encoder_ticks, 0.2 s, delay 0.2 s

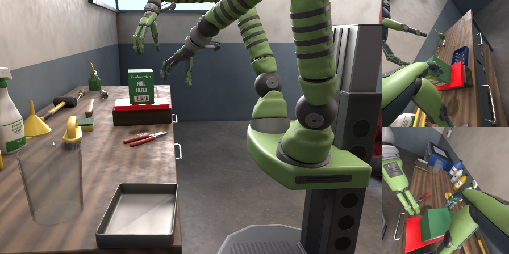R joints 0 11 9 85 9 66 -58, 581 -212 300, 0 0 -100, 49 87 -1, 118, tips 15 -28 141, 23 110 144, 6 110 144. L joints -27 13 19 120 -55 25 22, 477 -63 182, 29 9 -95, -54 84 -8, 118, tips 15 45 130, 23 -128 133, 6 -128 132. Torso joints 391. Camera 511 1137 374, -7 -95 -29, -100 8 0
2050,2168,2147,3018,2151,2794,1389,118,15,-28,141,23,110,144,6,110,144,1743,2193,2266,3418,1423,2332,2298,118,15,45,130,23,-128,133,6,-128,132,391

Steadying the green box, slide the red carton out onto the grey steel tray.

2069,2267,2183,2913,2182,2922,1205,118,15,-28,141,23,110,144,6,110,144,1772,2349,2327,3312,1419,2292,2085,118,15,46,130,23,-128,133,6,-128,132,391
